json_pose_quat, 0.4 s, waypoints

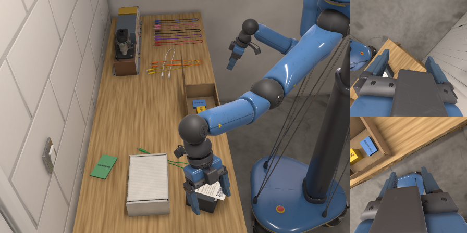R 406 -181 1023, 34 -5 -94, -14 -99 0, 62. L 453 784 1214, -23 27 -93, 76 65 0, 94. Base. Camera 434 1378 2056, 13 -73 -67, -99 -13 -5
{"right": {"position": [0.406, -0.181, 1.023], "rotation": [0.012, 0.982, -0.070, 0.174], "gripper": 0.062}, "left": {"position": [0.453, 0.784, 1.214], "rotation": [0.166, -0.412, -0.893, -0.077], "gripper": 0.094}, "base": [0.000, 0.000, 0.000]}

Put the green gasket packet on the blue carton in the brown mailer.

{"right": {"position": [0.407, -0.181, 1.023], "rotation": [0.012, 0.982, -0.070, 0.173]}, "left": {"position": [0.454, 0.784, 1.213]}, "base": [-0.012, 0.079, -0.257]}
